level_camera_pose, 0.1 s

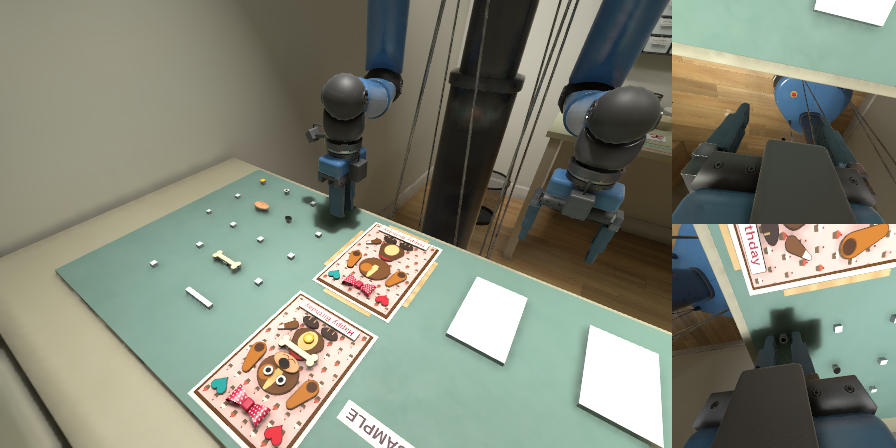R 16 385 584, 0 100 0, -59 0 -81, 23. L 391 369 453, 0 100 0, -80 0 59, 94. Base. Camera 423, 1 59 81, 100 -1 0
R504596396500600500441500419023 L598592363500600500420500559094 B500500500

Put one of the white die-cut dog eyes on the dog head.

R504598396
